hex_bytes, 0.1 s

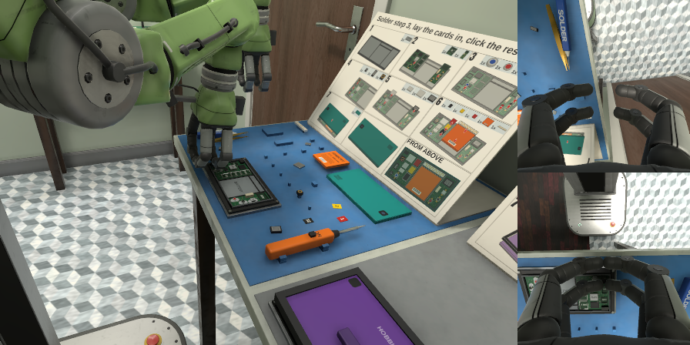R -82 330 554, -16 98 -7, -39 0 92, 0, tips 18 -7 130, 18 7 129, -18 9 131, -18 -8 131. L -1 264 802, 0 100 0, -24 0 97, 28, tips 18 22 130, 18 -22 131, -18 -22 130, -18 22 131. Base. Camera 350, 3 53 85, 100 -6 0

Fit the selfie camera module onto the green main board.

7F880480A800800800FFF800800800800800800800800800800800800800800800800800800C62800800800800800800800800800800800800800800800
